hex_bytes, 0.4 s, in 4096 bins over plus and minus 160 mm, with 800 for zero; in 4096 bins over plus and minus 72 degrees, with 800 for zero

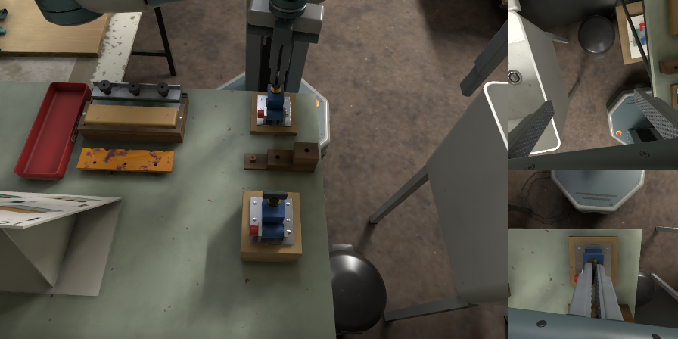R 70 537 521, 0 100 0, 99 0 -17, 6. L 394 356 332, 0 100 0, -100 0 9, 128. Base. Camera 1451, 3 88 48, 100 -4 0

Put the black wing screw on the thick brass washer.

8007FF831800800800FF1800800800800800800000800800800
